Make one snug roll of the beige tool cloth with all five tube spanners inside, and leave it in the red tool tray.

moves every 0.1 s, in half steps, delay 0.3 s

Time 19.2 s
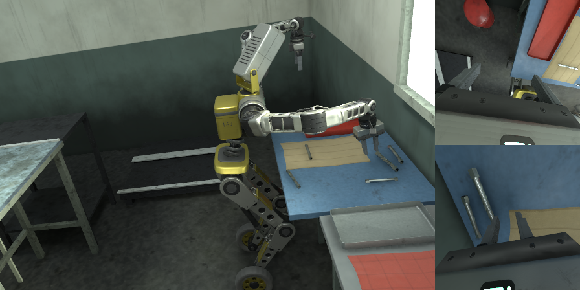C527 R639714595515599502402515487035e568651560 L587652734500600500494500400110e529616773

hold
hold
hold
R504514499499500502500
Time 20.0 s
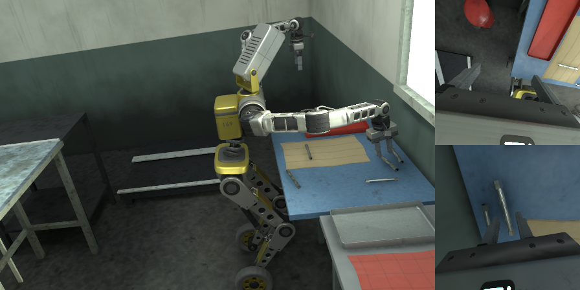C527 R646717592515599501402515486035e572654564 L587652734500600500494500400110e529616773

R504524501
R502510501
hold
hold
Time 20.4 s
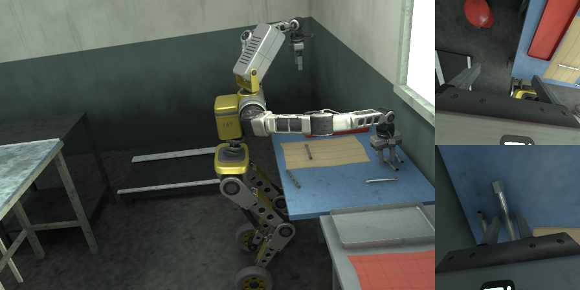C527 R649726592510599501401510487035e576659568 L587652734500600500494500400110e529616773

hold
R500502500500500500465
hold
hold
hold
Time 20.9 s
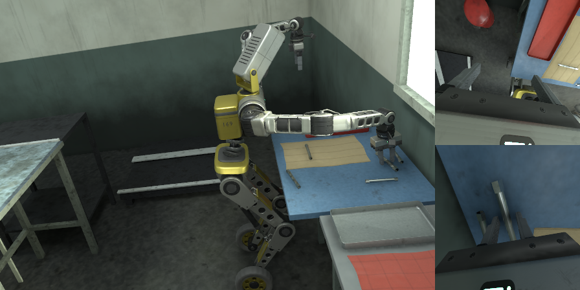C527 R649726592510599501401510487019e576659568 L587652734500600500494500400110e529616773

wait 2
R498488499501500498500e493488494
R492474500499500496500e490476489
R476456512500502494500
R456452526501504496500
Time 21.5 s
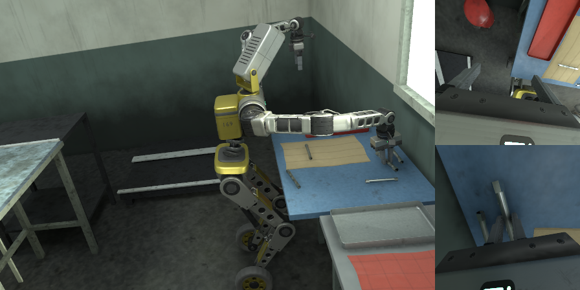C527 R649726592510599501401510487019e575658568 L587652734500600500494500400110e529616773

R430460546502506501500
R411476564500510506500
R397486577499512510500
R392490581501512511500
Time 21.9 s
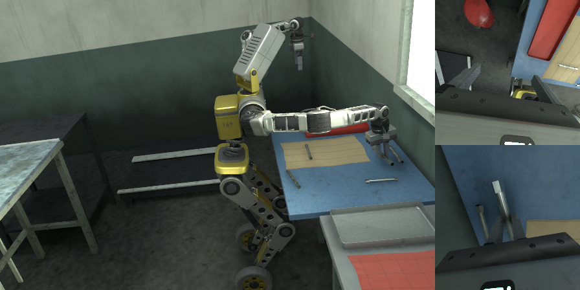C527 R639716597513599501401514490019e569652562 L587652734500600500494500400110e529616773

R390490581501510511500e493474502
R392492581501510511500e501474513
R394496580499510510500e509478521
R402504576499510510500e514484524
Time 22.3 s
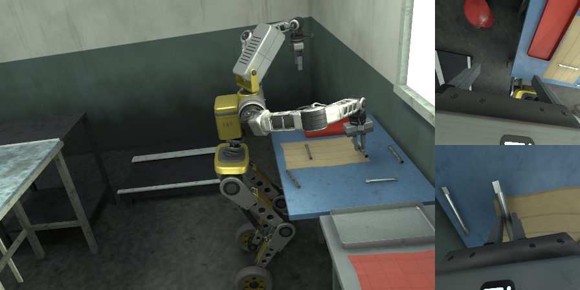C527 R620714612508600500400508497019e566646560 L587652734500600500494500400110e529616773

R420518560500508508500e518492525
R441534543e519504522
R467548524e519514515
R487550511
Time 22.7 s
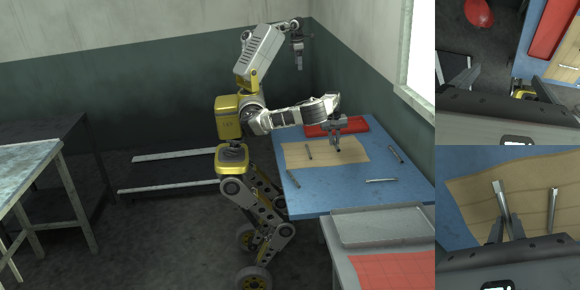C527 R596715629501600500400501505019e569643565 L587652734500600500494500400110e529616773

R497536503
R499520502
R500508500
hold
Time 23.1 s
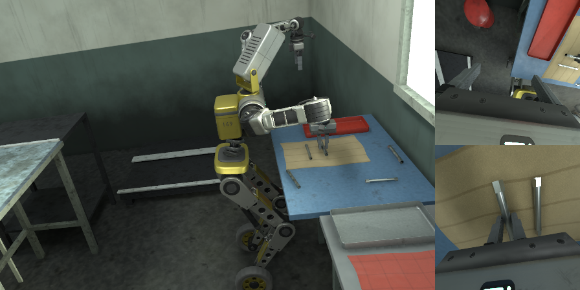C527 R592724632500600500400500506019e572646567 L587652734500600500494500400110e529616773

R500500500
hold
R500500500500500500520
hold
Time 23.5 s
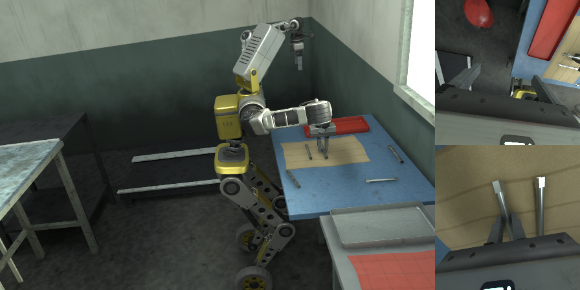C527 R592726633500600500400500506019e572647567 L587652734500600500494500400110e529616773

hold
hold
R500498500
R500490500
R502478501
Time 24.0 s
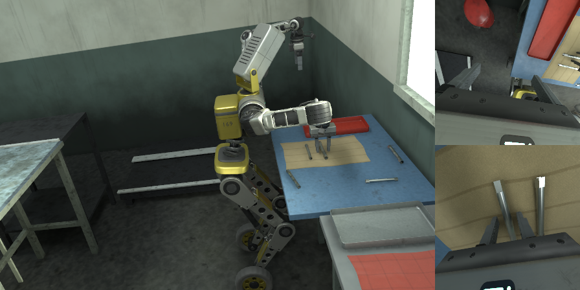C527 R592726633500600500400500506039e572647567 L587652734500600500494500400110e529616773

R507464498
R517456492501500498500
R544462481500500494500
R572474469501500490500
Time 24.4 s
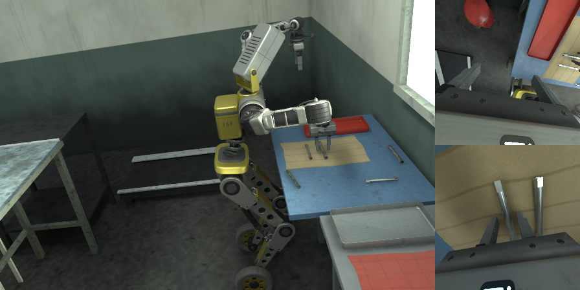C527 R592721632500600500400500505039e571645567 L587652734500600500494500400110e529616773

R597486459500500485500e494500492
R612496453498500483500e499506496
R618498450499498481500e506512502
R621500449499498481500e509514504
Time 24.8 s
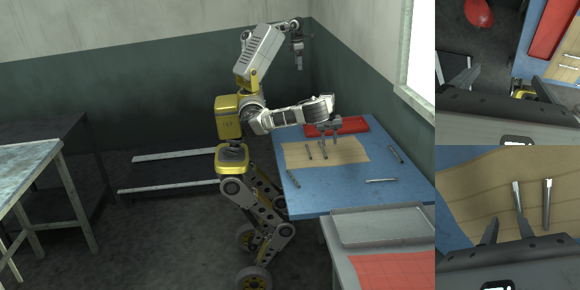C527 R607715626507600500400507506039e569644564 L587652734500600500494500400110e529616773

R621498449499498481500e514516510
R621500449499500481500e517518515
R616500452499500481500
R607500456498498483500
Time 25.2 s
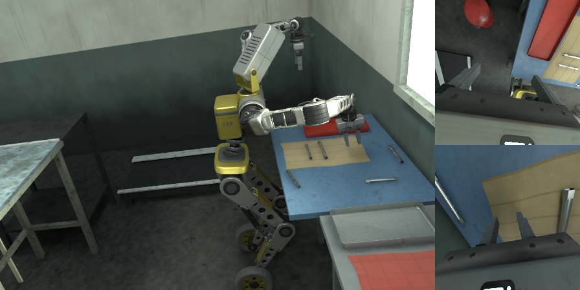C527 R629714617519598500402519505039e571647565 L587652734500600500494500400110e529616773

R581498467500498485500
R555498479501500490500
R527500491
R509500498499500498500
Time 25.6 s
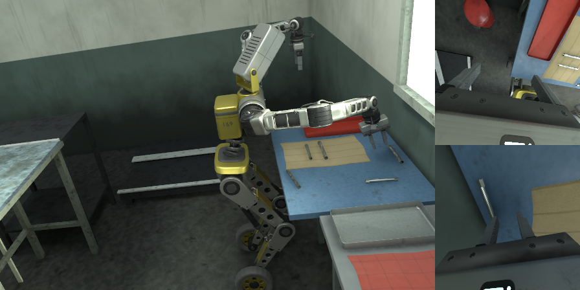C527 R652714606530595499405530504039e575651570 L587652734500600500494500400110e529616773

hold
hold
R506514502501502504494
R514530504502504509500
